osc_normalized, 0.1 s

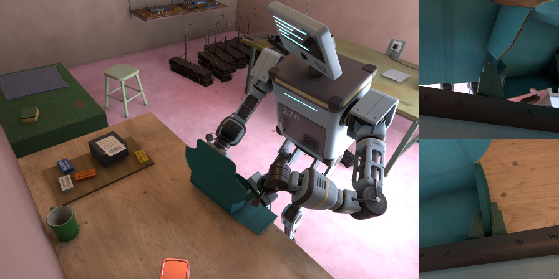R 585 -96 927, 74 7 -67, 10 -100 1, 9. L 534 119 933, 4 -43 -90, 8 -90 43, 0. Base. Camera 1120 537 1772, -51 -58 -63, -78 63 5

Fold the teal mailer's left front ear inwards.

[0.000, 0.000, 0.000, 0.000, 0.000, 0.000, 0.91, -0.003, 0.024, 0.001, 0.000, 0.000, 0.000, 1.00, 0.000, 0.000, 0.000]
